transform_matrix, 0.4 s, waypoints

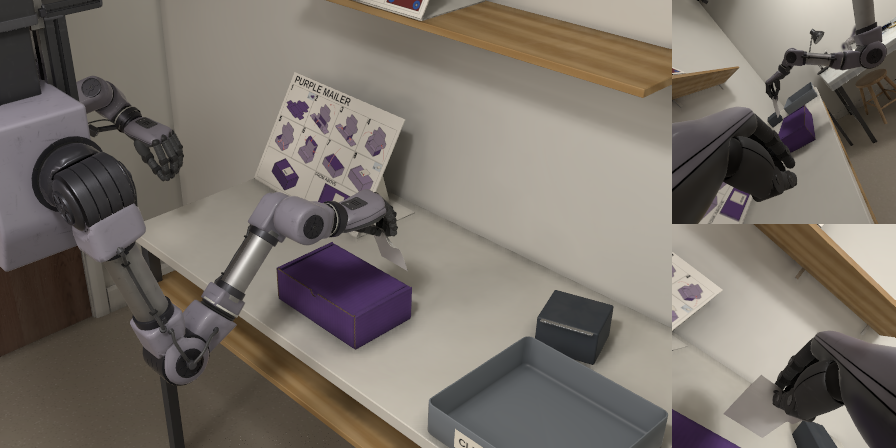R 572 -288 980, 57 0 -82, 82 0 57, 0, tips 15 43 124, 21 54 125, 5 54 125, -11 50 120, -29 52 110. L 410 243 955, 11 -39 -91, -24 88 -40, 3, tips 15 -38 124, 21 -56 125, 5 -56 126, -12 -56 122, -30 -57 109. Base. Camera -470 -1417 1872, 55 67 -50, 76 -65 -2
right matrix: -0.001 0.819 0.574 0.572 1.000 -0.001 0.004 -0.288 0.004 0.574 -0.819 0.980; gripper: 0.000; thumb: 0.015 0.043 0.124; index: 0.021 0.054 0.125; middle: 0.005 0.054 0.125; ring: -0.011 0.050 0.120; little: -0.029 0.052 0.110
left matrix: -0.966 -0.236 0.109 0.410 -0.260 0.884 -0.389 0.243 -0.005 -0.404 -0.915 0.955; gripper: 0.003; thumb: 0.015 -0.038 0.124; index: 0.021 -0.056 0.125; middle: 0.005 -0.056 0.126; ring: -0.012 -0.056 0.122; little: -0.030 -0.057 0.109
base: 0.000 0.000 0.000

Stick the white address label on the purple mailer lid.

right matrix: -0.002 0.818 0.575 0.572 1.000 -0.001 0.004 -0.289 0.004 0.575 -0.818 0.981; thumb: 0.017 0.051 0.121; index: 0.020 0.046 0.122; middle: 0.005 0.050 0.123
left matrix: -0.966 -0.235 0.109 0.410 -0.259 0.884 -0.389 0.242 -0.005 -0.404 -0.915 0.954; ring: -0.011 -0.056 0.122
base: -0.012 0.052 0.021
